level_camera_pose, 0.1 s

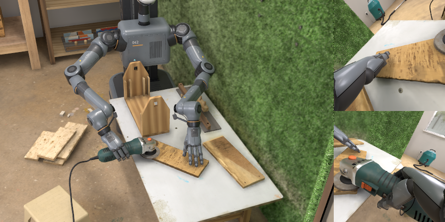R -190 1358 1495, 32 95 5, 51 -12 -85, 37, tips 24 13 126, 26 73 125, 6 60 124, -14 57 119. L 136 1392 1561, -2 99 13, -13 -13 98, 29, tips 58 -103 74, 33 -143 96, 6 -153 101, -22 -145 97. Base. Camera 1711, 1 59 81, 100 -1 0
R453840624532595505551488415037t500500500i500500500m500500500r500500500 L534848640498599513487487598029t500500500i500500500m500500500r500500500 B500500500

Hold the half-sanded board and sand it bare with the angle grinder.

R452839624531595506551489415023t500524498i499481496m500490496r500497499 L534852642497598521487478597013t500499500m500522519
